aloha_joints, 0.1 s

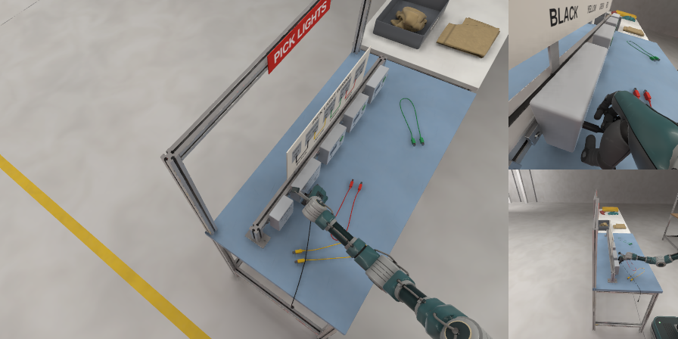R joints 38 22 0 56 -19 -72 95, 666 -482 901, 40 -3 -92, -9 -100 0, 16, tips 17 25 106, 17 69 108, 7 43 72, -10 41 61, -22 40 55. Torso joints 797. Base. Camera 407 111 2252, 35 -37 -86, -82 -56 -9
[0.663, 0.386, 0.003, 0.981, -0.327, -1.253, 1.657, 0.17, 0.017, 0.025, 0.106, 0.017, 0.069, 0.108, 0.007, 0.043, 0.072, -0.010, 0.041, 0.061, -0.022, 0.040, 0.055, 0.797, 0.000, 0.000, 0.000]

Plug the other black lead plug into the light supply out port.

[0.611, 0.397, 0.024, 1.112, -0.308, -1.329, 1.624, 0.17, 0.017, 0.025, 0.106, 0.017, 0.069, 0.107, 0.007, 0.044, 0.074, -0.010, 0.041, 0.065, -0.021, 0.039, 0.058, 0.797, 0.000, 0.000, 0.000]
